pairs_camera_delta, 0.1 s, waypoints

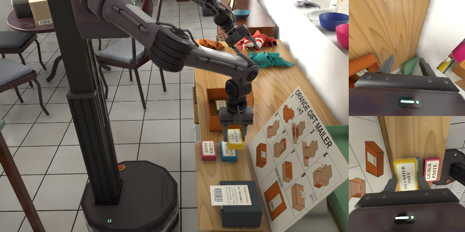R 215 78 1143, 4 82 57, -100 2 5, 51. L 353 -299 1484, 63 77 3, 71 -57 -41, 70. Base. Camera 1560, -4 -82 -57

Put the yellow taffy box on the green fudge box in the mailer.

R: position x=-1 y=-113 z=+128 rotation rx=+0.5 ry=-0.4 rz=-0.3 grip=-10 | L: position x=+0 y=+0 z=+0 rotation rx=+0.1 ry=+0.0 rz=-0.1 | base forward=+0 left=+1 turn_left=+0.0
